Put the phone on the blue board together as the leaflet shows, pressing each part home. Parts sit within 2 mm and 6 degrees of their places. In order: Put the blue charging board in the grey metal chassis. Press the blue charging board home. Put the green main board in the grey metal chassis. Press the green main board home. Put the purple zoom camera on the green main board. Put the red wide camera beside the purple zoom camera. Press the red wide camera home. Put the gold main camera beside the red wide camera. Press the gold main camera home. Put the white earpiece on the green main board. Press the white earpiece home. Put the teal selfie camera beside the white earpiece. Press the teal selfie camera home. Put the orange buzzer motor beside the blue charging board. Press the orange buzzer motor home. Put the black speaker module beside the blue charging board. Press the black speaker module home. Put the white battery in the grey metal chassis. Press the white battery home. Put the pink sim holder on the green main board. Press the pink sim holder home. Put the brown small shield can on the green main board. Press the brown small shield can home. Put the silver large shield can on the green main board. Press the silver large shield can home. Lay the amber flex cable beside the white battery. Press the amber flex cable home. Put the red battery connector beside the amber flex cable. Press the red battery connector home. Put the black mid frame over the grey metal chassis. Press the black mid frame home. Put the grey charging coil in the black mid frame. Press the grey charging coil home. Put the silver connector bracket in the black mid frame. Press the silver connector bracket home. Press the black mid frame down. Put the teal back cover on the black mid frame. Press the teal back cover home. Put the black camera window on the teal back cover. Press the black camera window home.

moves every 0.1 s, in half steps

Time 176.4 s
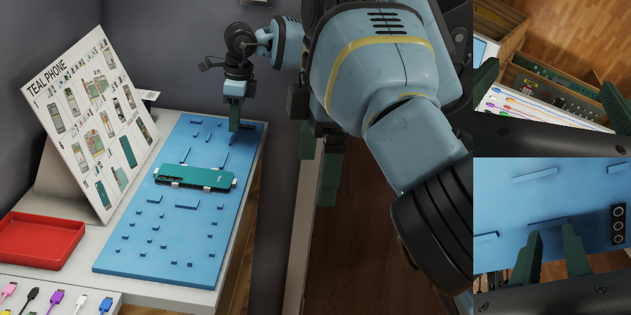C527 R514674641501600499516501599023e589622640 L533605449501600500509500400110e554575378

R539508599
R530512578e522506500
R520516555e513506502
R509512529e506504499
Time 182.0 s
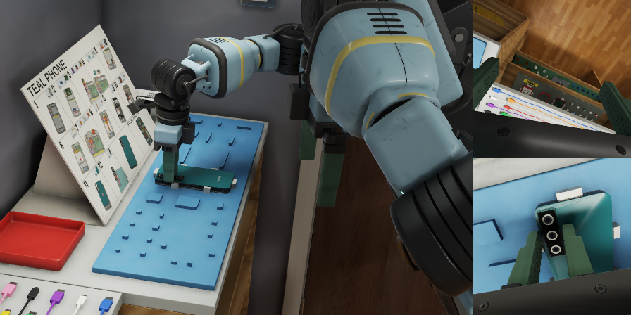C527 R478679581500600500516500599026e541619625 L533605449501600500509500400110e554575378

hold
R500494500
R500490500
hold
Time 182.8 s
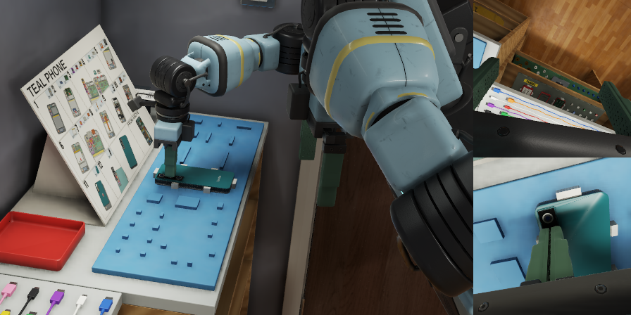C527 R478677581500600500516500599000e541618625 L533605449501600500509500400110e554575378

hold
R500502500
R500506500
R500510500
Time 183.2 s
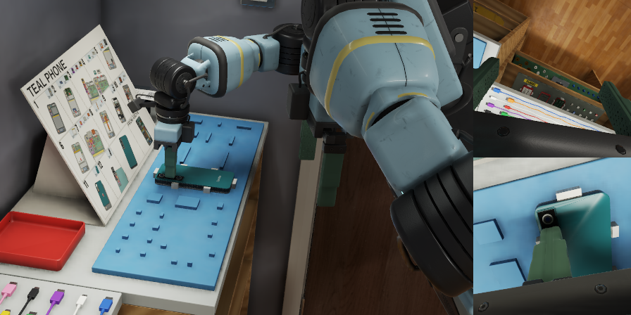C527 R478678581500600500516500599000e541619625 L533605449501600500509500400110e554575378

R500516500
R500522500
R500532500
R500540500
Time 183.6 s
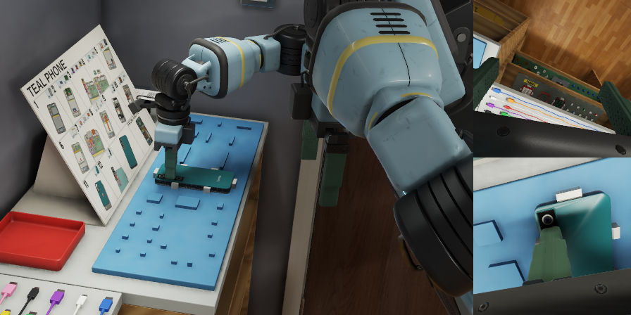C527 R478679581499600500516500599000e541619625 L534605448501600500509500400110e554575378

R500542500
hold
hold
R500520500
R500500500
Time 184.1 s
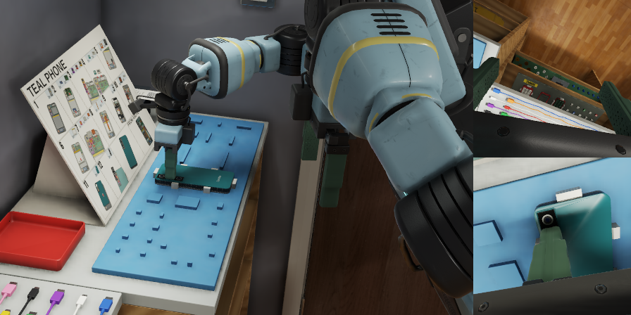C527 R478679581500600500516500599000e541619625 L534605448501600500509500400110e554575378

R500486500
R502474500498500500540
R521470504500500500540
R544470509500500500540e534484522
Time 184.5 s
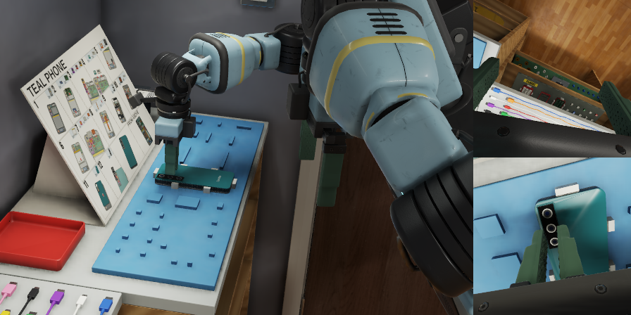C527 R480674581501600500516500599020e542618626 L533605448501600500509500400110e554575378

R567466515500500500540
R587458520500500500540
R601452521500500500540
R605448520500500500540
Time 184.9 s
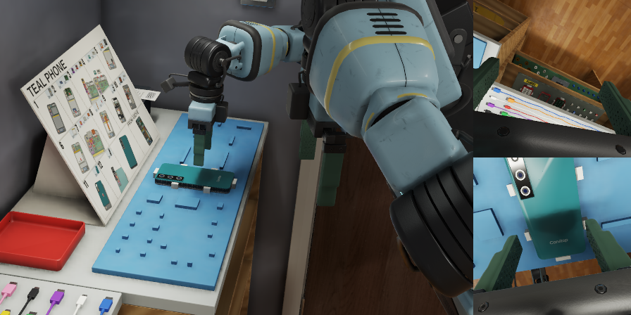C527 R497665585500600500516500599078e557617634 L533605449501600500509500400110e554575378

R601452521500500498532
R591456519
R570466516
R551476512
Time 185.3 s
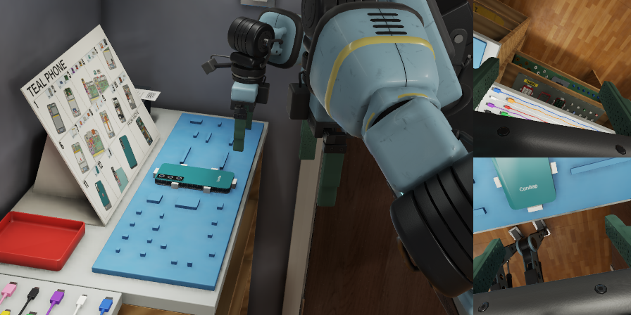C527 R516656589500600500516501599110e573619638 L534605449501600500509500400110e554575378

R525488506
hold
R500500500
hold
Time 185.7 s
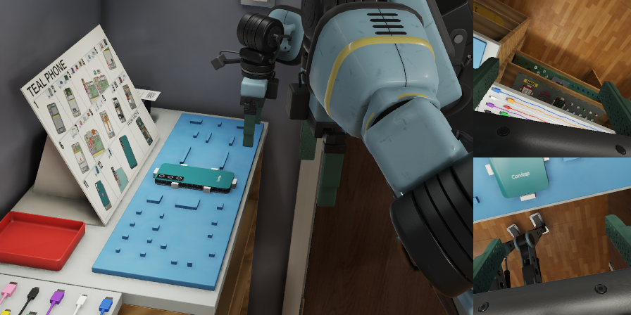C527 R520654589501600499516500599110e575619639 L533605449501600500509500400110e554575378

hold
hold
hold
hold
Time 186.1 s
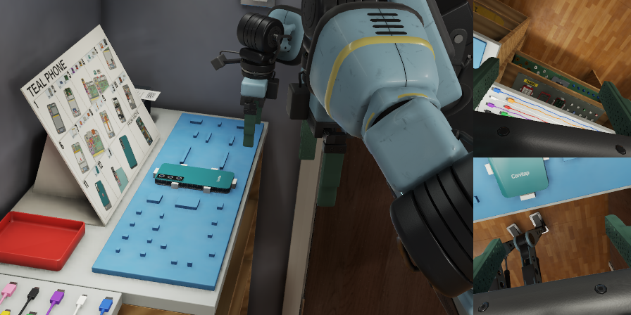C527 R520654589501600499516500599110e575619639 L533605449501600500509500400110e554575378

hold
hold
hold
hold
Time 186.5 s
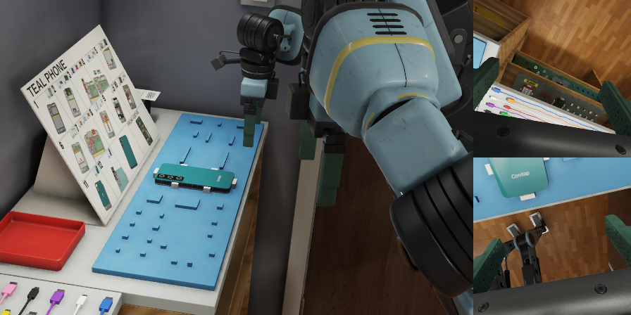C527 R520654589501600499516500599110e575619639 L533605449501600500509500400110e554575378

done
